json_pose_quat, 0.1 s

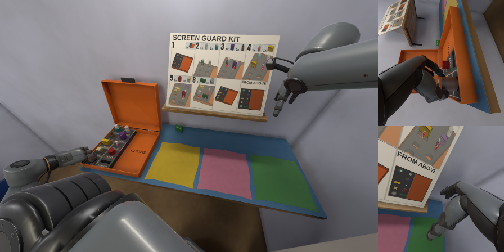R 629 5 377, 0 0 -100, 100 0 0, 96, tips 17 -13 122, 29 106 123, 6 107 125, -18 107 121. L 139 701 73, 52 51 -69, -80 57 -18, 19, tips 16 -21 124, 25 -68 125, 6 -45 64, -14 -43 57. Base. Head 35 42. Camera 119 48 628, 61 43 -67, 57 -82 0
{"right": {"position": [0.629, 0.005, 0.377], "rotation": [0.000, 0.707, 0.707, 0.000], "gripper": 0.096, "thumb": [0.017, -0.013, 0.122], "index": [0.029, 0.106, 0.123], "middle": [0.006, 0.107, 0.125], "ring": [-0.018, 0.107, 0.121]}, "left": {"position": [0.139, 0.701, 0.073], "rotation": [0.380, -0.453, 0.800, 0.100], "gripper": 0.019, "thumb": [0.016, -0.021, 0.124], "index": [0.025, -0.068, 0.125], "middle": [0.006, -0.045, 0.064], "ring": [-0.014, -0.043, 0.057]}, "base": [0.000, 0.000, 0.000], "head": [0.610, 0.733]}

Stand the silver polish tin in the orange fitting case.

{"right": {"position": [0.629, 0.004, 0.377]}, "left": {"position": [0.139, 0.701, 0.071], "gripper": 0.004, "thumb": [0.018, -0.031, 0.122], "index": [0.024, -0.058, 0.122], "middle": [0.006, -0.044, 0.064], "ring": [-0.013, -0.043, 0.057]}}
